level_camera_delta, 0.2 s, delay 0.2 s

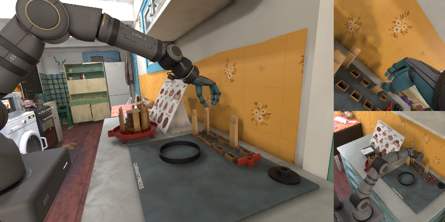R 147 103 576, 19 98 5, 95 -19 26, 17, tips 13 24 104, 18 54 105, 4 54 105. Base. Camera 282, -2 20 98, 100 8 0

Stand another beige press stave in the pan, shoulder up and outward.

R577523470501494497500t500500500i500500500m500500500 B500500500
